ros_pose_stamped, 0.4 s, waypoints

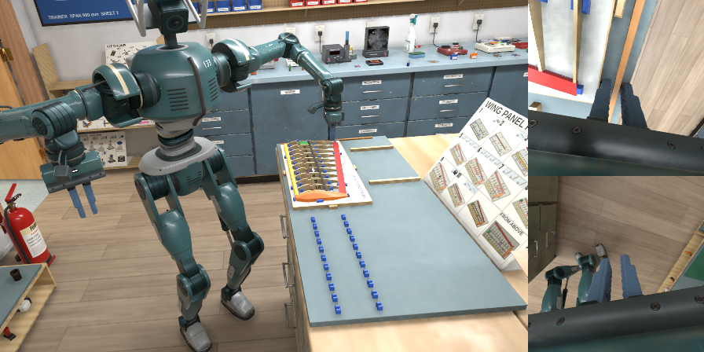R 340 -442 195, 1 0 -100, -16 -99 -1, 14. L 277 492 28, 0 0 -100, -77 64 0, 15. Base. Camera 1118 -589 637, -66 56 -49, 67 74 -6
right_pose: {position: {x: 0.3397, y: -0.4423, z: 0.1951}, orientation: {x: -0.997, y: 0.082, z: -0.006, w: 0.002}}
right_gripper: {position: 0.0141}
left_pose: {position: {x: 0.2772, y: 0.4917, z: 0.0279}, orientation: {x: 0.427, y: -0.904, z: 0.002, w: 0.000}}
left_gripper: {position: 0.0153}
base: {forward: 0.0000, left: 0.0000, turn_left: 0.000}

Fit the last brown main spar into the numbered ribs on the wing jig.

left_pose: {position: {x: 0.2772, y: 0.4917, z: 0.0285}, orientation: {x: 0.427, y: -0.904, z: 0.002, w: 0.000}}
left_gripper: {position: 0.0000}
base: {forward: -0.0001, left: 0.0001, turn_left: 0.000}
